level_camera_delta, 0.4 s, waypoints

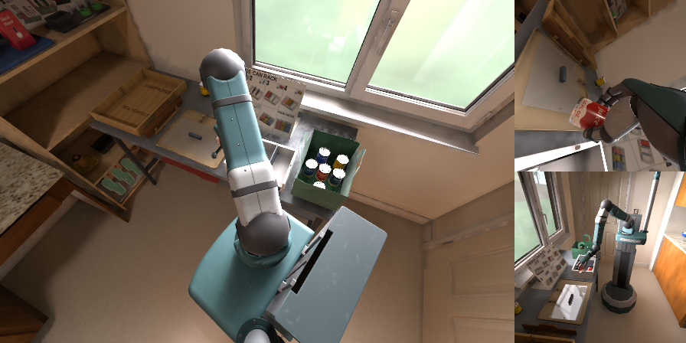R -157 784 684, 8 92 39, -50 -30 81, 47, tips 16 14 125, 21 76 125, 4 76 126. Base. Head -52 58. Camera 1742, 0 85 53, 100 0 0

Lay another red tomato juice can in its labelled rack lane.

R556487490474540528485t501532492i499481495m501488496 B500500500
